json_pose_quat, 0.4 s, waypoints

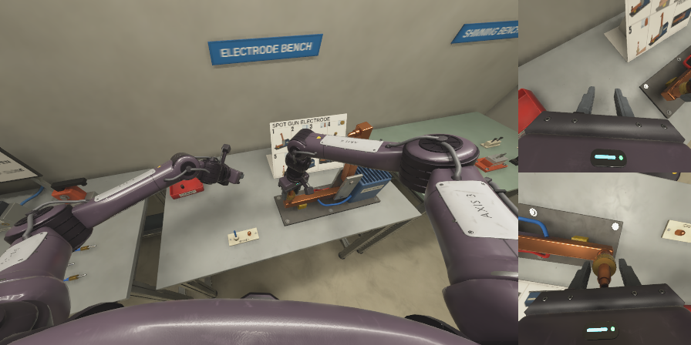R 541 -117 137, 0 0 -100, -51 86 0, 52. L 598 113 194, 58 -27 -77, -42 -91 0, 36. Base. Head 2 50. Camera 135 4 765, 64 2 -77, 3 -100 0
{"right": {"position": [0.541, -0.117, 0.137], "rotation": [0.000, -0.263, 0.965, -0.002], "gripper": 0.052}, "left": {"position": [0.598, 0.113, 0.194], "rotation": [0.074, 0.917, -0.203, 0.334], "gripper": 0.036}, "base": [0.000, 0.000, 0.000], "head": [0.032, 0.871]}

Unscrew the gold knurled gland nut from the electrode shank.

{"right": {"rotation": [0.002, 0.183, 0.983, -0.002]}}
